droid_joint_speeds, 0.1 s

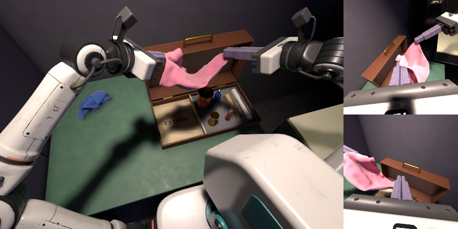R joints 138 54 -82 108 -81 71 -139, 482 -142 1226, 77 42 -47, 44 -89 -6, 2. L joints 154 39 -114 89 -33 54 -11, 482 44 1236, 46 -71 -53, -84 -54 0, 2. Torso joints 207. Base. Camera 81 128 1584, 52 -11 -85, -22 -98 -1

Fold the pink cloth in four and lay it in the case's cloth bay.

[-0.20, 0.25, 0.03, 0.22, 0.04, -0.21, -0.33, 0.97, 0.04, -0.40, 0.18, -0.82, -0.05, 0.77, 0.12, 1.00, -0.005, 0.000, 0.000, 0.00]
